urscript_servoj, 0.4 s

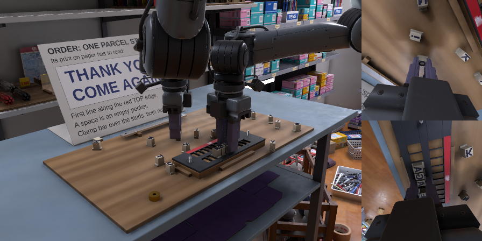R joints -5 9 -44 98 -66 -86 22, 209 -10 846, 0 0 -100, 100 -3 0, 21. L joints 11 -1 -35 75 -42 -82 -66, 384 -3 830, 1 0 -100, -62 78 0, 15. Torso joints 594. Base. Camera -245 574 1177, 68 -65 -34, -70 -72 -3
servoj([-0.0837, 0.1618, -0.7673, 1.7167, -1.1503, -1.5080, 0.3870]) # right
rq_move(199) # right
servoj([0.1919, -0.0128, -0.6046, 1.3012, -0.7255, -1.4249, -1.1483]) # left
rq_move(214) # left
set_torso([0.594])
set_base([0.000, 0.000, 0.0000])

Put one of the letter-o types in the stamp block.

servoj([-0.1090, 0.1418, -0.7330, 1.7320, -1.1705, -1.5369, 0.3722]) # right
rq_move(179) # right
servoj([0.1842, -0.0173, -0.5917, 1.3171, -0.7355, -1.4416, -1.1489]) # left
rq_move(255) # left
